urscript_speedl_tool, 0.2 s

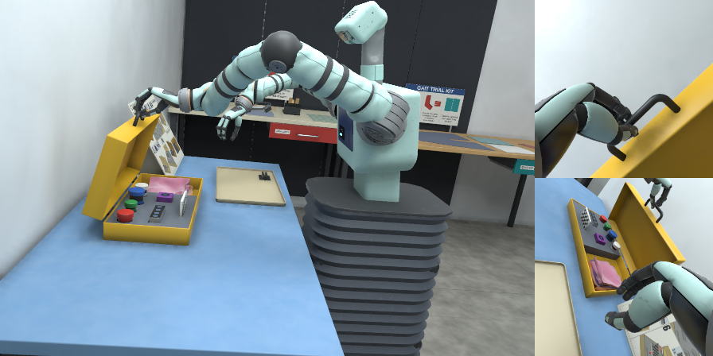R -104 307 1533, -11 99 -10, -71 -15 -69, 28, tips 12 19 104, 18 60 105, 4 60 105. L -325 203 1221, -70 71 -4, 71 70 4, 1, tips 13 -31 104, 18 -45 104, 3 -45 105. Base. Camera 488, 3 28 96, 99 -11 0

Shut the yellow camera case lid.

speedl(in_tool([0.000, 0.000, 0.000, 0.00, 0.00, 0.00]), a=5) # right
rq_move(165) # right
set_thumb([0.000, 0.000, 0.000]) # right
set_index([0.000, 0.000, 0.000]) # right
set_middle([0.000, 0.000, 0.000]) # right
speedl(in_tool([0.000, 0.052, -0.030, -0.02, -0.02, -0.01]), a=5) # left
rq_move(255) # left
set_thumb([0.000, 0.000, 0.000]) # left
set_index([0.000, 0.000, 0.000]) # left
set_middle([0.000, 0.000, 0.000]) # left
set_base([0.000, 0.000, 0.00])
